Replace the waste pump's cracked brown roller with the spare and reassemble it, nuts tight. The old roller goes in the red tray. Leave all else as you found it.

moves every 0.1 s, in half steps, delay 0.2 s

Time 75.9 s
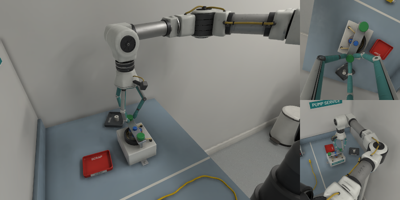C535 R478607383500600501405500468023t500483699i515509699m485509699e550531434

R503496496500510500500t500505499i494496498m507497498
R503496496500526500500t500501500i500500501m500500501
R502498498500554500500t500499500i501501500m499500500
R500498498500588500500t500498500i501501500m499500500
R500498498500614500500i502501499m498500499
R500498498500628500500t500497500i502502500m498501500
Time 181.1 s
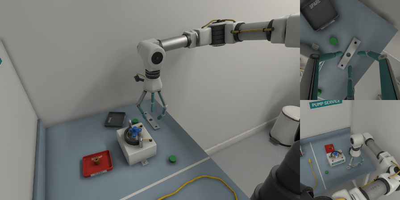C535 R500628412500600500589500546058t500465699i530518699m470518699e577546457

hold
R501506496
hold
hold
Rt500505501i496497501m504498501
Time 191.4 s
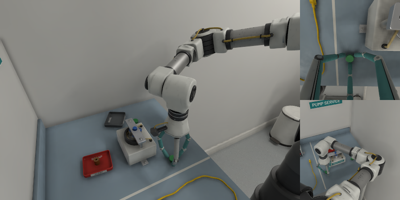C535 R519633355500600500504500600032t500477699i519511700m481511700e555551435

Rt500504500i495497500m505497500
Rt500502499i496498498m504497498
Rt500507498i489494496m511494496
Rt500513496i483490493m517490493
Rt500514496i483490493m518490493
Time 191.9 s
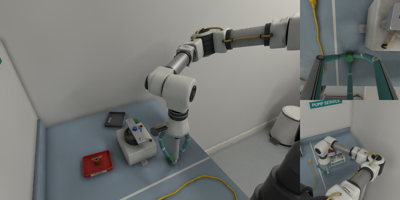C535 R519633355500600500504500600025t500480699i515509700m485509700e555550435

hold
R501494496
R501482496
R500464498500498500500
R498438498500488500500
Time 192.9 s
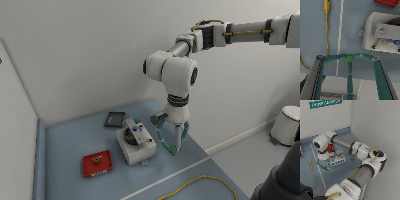C535 R517618355500600500490500600022t500481699i514508699m485508700e554544436

R424432507500454500500
R412448507502454500500
R404470508502454500500
R406486509502458500500
R426506508500470500500m518491493
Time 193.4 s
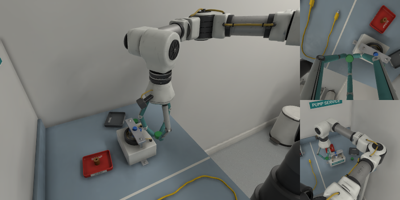C535 R503603357500600500458500591022t500481699i514508699m485508700e550533433

R451516505500480502500
R475516503500486502500
R492508499500484502500
R499502496500478502500
R501498496500472500500
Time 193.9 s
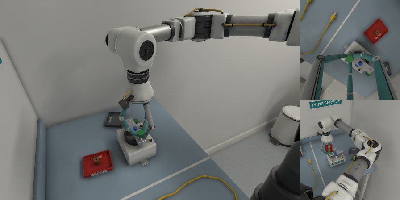C535 R490605359500600500441500581022t500481699i514508699m485508700e546532427

R502498498502472500500
R502498498502478500500
R503498496500486500500
hold
hold
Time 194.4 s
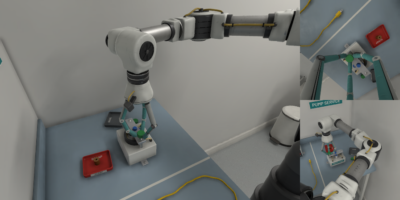C535 R490605359500600500428500569022t500481699i514508699m485508700e546532427

hold
R500500498
R498502498
R498506500
R498510498
R500510498
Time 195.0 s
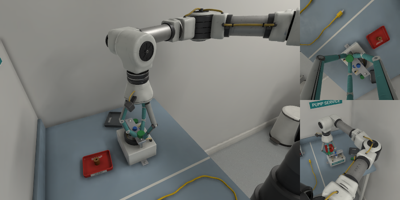C535 R490605359500600500427500568022t500481699i514508699m485508700e546532427

R503506496502502500500
R503502496502508502500
R503502496500520500500
R503502496500542500500
R503500496500564500500
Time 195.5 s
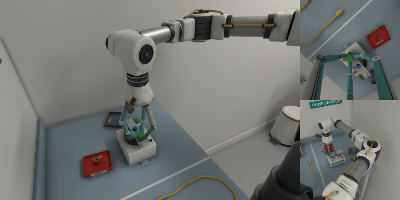C535 R489607359500600500428500569022t500481699i514508699m486509699e546533427

R503500496500592500500
R503500496500614500500
R501500496500630500500
R501500496500634500500
R501500496500636500500
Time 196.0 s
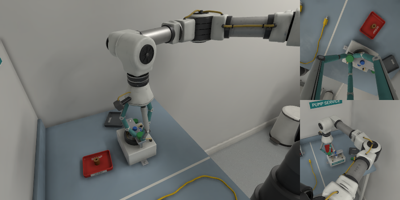C535 R490607359500600500469500595022t500482699i515508699m486510699e546534427

R501500496500636502500m517488493
R501500496500636500500
R501500496500636500500
R501500496500636500500
R501500496502636500500
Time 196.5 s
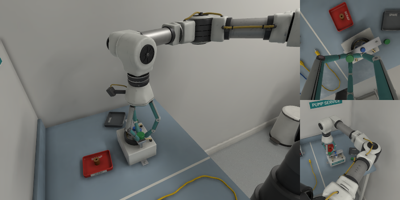C535 R490607359500600500562500578022t500482699i515508699m486510699e546536427

R499500496502636500500
R499500496500636500500
R498500498500636502500
R500498498500636502500t500511496i482491494m516487493
R500498498500636500500
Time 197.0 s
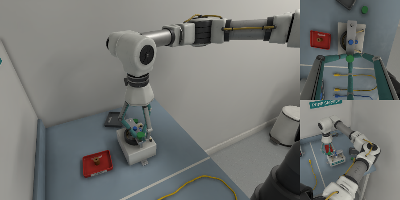C535 R490607358500600500600500491022t500482699i516508699m486510699e546538427

R500496498500636500500
R500496498500636500500
R500494498500636500500
R500494498500636500500
R500494498500632500500
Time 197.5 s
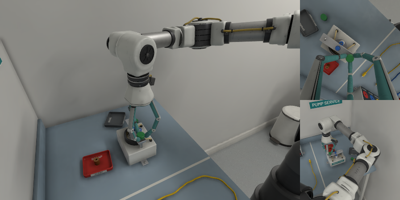C535 R490607358500600500546500411022t500482698i515509699m486509699e547540426

R500494498500618500500i481491493m517488493
R502494498500596500500
R502494498502562500500
hold
hold
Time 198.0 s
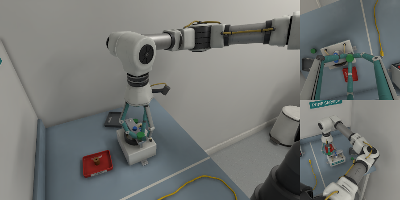C535 R490607358500600500459500409022t500482698i515509699m486509699e547543426

R502494498500502500500
hold
hold
R502498498
hold
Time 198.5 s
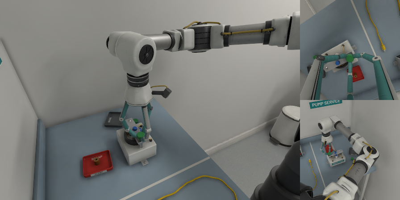C535 R490607358500600500447500415022t500482698i515509699m486509699e547543426

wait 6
R502496498500482500500t500508498i487493495m512492495
R502494498500460500500t500502500i496498499m504498499
R502494498500422500500t500499500i501500500m500501500
R500494498502390500500t500499500i502500500m500501500
R500496498502368500500t500498500i502500500m499501500
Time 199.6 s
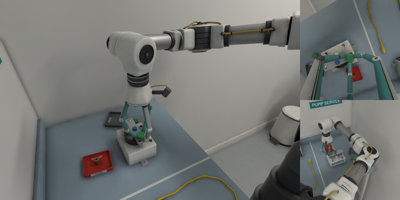C535 R490607358500600500455500411023t500481699i514510699m485509700e547543426

R501496496502360500500t500497500i502500500m499501500
R503498496500358500500t500498500
R501498496500358500500t500501500i502500500m499501500
R502500498500356500500t500501500i502501499m497502499
R503500496500356500500t500499501i502501500
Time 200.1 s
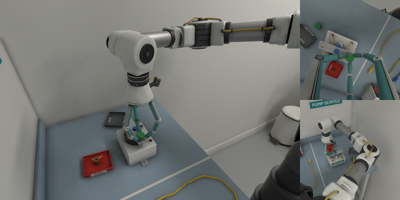C535 R490606358500600500542500409029t500478699i518511700m483510700e547540427

R501498496500358500500m498501500
R500498498502358500500
R500498498502358500500t500499500
R501498496500358500500
R503498496500358500500
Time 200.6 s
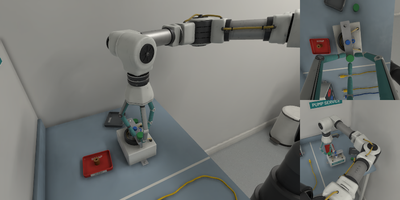C535 R490606358500600500598500480034t500478700i520512700m480512699e547537427

R502500498500358500500
R502500498500356500500
R500498498500356500500
R501498496502356500500
R500498498502358500500
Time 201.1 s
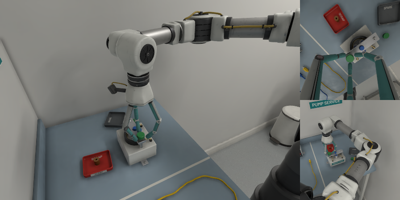C535 R490607359500600500559500581034t500477699i520512700m480512700e546535427

R501498496500358500500
R501498496500358500500
R502500498500358500500
R502500498500358500500
R502500498502358498500
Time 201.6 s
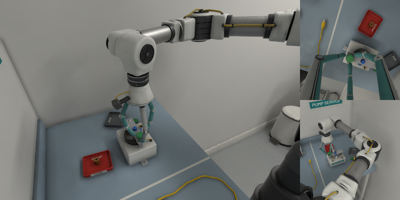C535 R490606358500600500459500591034t500477699i520512700m480512700e546533427

R501498496502358500500
R501498496502356500500
R501498496500360500500
R502498498500376498500
R500498498500398498500
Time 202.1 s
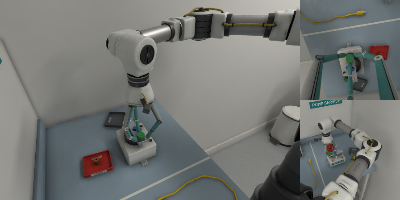C535 R490607358499600500401499511034t500477699i520512700m480512700e546531427

R500498498500434500500
hold
hold
hold
hold
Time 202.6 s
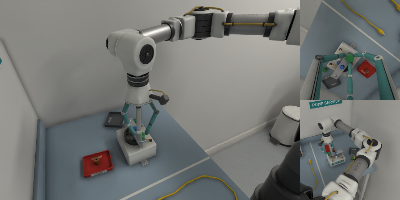C535 R490607359500600500415500447034t500477699i520512700m480512700e546530427

R503500496500504500500t500503500i497498500m503498500
R503498496500510500500t500505500i495497500m505497500
R503498496500524500500t500505500i495497500
R500498498500538500500t500505500i495497500m505497500
R500498498500564500500t500502499i497499499m502498499
R500498498500586500500t500507498i491495497m508494497
